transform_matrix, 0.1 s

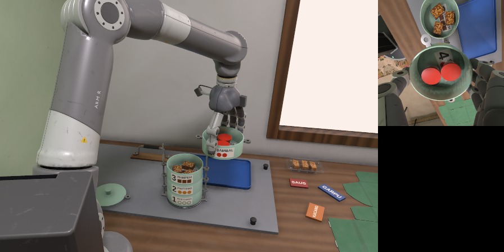R 486 -372 311, 1 -1 -100, 80 -60 1, 125, tips 0 -75 176, 30 67 179, 0 73 178, -30 67 179. Base. Camera -344 -183 777, 89 -9 -45, -9 -100 1
matrix: 0.597 0.802 0.006 0.486 0.802 -0.597 -0.007 -0.372 -0.002 0.009 -1.000 0.311; gripper: 0.125; thumb: 0.000 -0.075 0.176; index: 0.030 0.067 0.179; middle: 0.000 0.073 0.178; ring: -0.030 0.067 0.179
base: 0.000 0.000 0.000

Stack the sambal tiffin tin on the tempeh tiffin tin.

matrix: 0.597 0.802 -0.003 0.509 0.802 -0.597 -0.001 -0.320 -0.003 -0.001 -1.000 0.320; gripper: 0.110; thumb: 0.000 -0.055 0.178; index: 0.030 0.058 0.180; middle: 0.000 0.058 0.179; ring: -0.030 0.058 0.179
